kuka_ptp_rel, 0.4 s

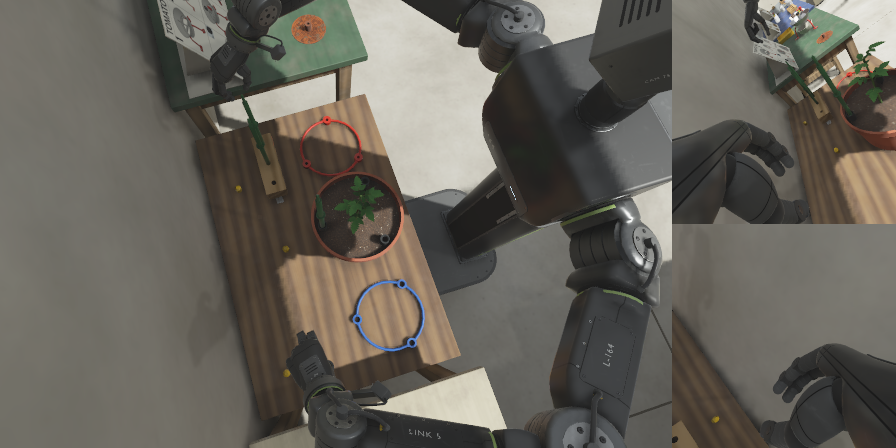R joints 81 64 -70 89 80 -65 9, 597 -348 535, 0 0 -100, 96 27 0, 26, tips 13 20 104, 20 59 105, 5 58 105, -8 34 56, -18 33 50. L joints 111 47 -115 75 -43 63 120, 581 230 541, 0 0 -100, -26 97 0, 32, tips 13 -17 104, 20 -61 105, 6 -62 106, -8 -34 55, -18 -33 50. Torso joints 831. Base. Camera 526 178 1267, -6 -23 -97, -96 29 -1

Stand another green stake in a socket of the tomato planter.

R: PTP_REL {A1 0.31, A2 -1.06, A3 -0.25, A4 -0.38, A5 -0.69, A6 -0.40, A7 0.64}
R: GRIP(25.4)
L: PTP_REL {A1 -0.82, A2 -0.13, A3 0.26, A4 -1.65, A5 0.58, A6 0.71, A7 -1.34}
SET_base({forward -32.0, left -75.4, turn_left 0.00})
